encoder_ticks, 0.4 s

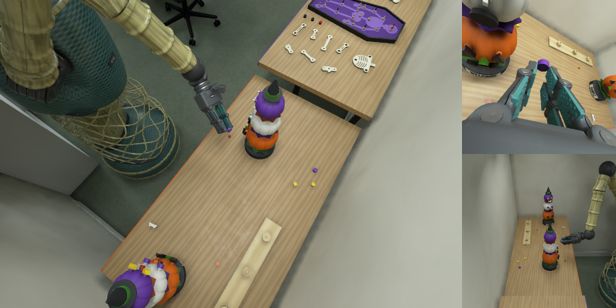R joints 146 3 18 125 76 59 128, 711 -232 188, 55 -61 -57, -55 -78 30, 18. Torso joints 502. Base. Camera 809 -649 947, -7 38 -92, 99 15 -1
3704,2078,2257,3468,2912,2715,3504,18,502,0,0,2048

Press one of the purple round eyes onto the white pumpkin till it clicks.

3659,1938,2259,3464,2827,2901,3616,10,502,0,0,2048
